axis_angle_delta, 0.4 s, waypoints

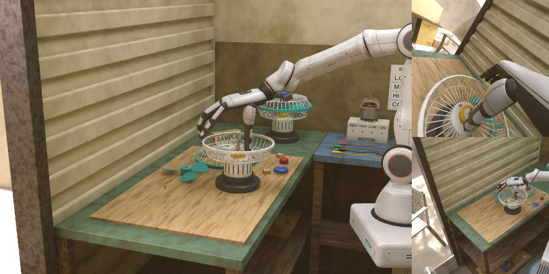R 589 -163 1020, 32 4 -94, 94 13 33, 136, tips 22 -14 176, 30 147 177, 6 147 178, -18 147 173, -40 146 147. Camera 665 1515 1490, -1 -96 -26, -100 1 0

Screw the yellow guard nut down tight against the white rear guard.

position: -1.0 -0.2 0.4; rotation: -0.06 0.44 -0.90 2.6; gripper: 11.0; thumb: 0.0 1.4 0.0; index: 0.0 -1.9 0.1; middle: 0.0 -1.8 0.0; ring: 0.0 -1.8 0.0; little: 0.0 -0.9 0.5
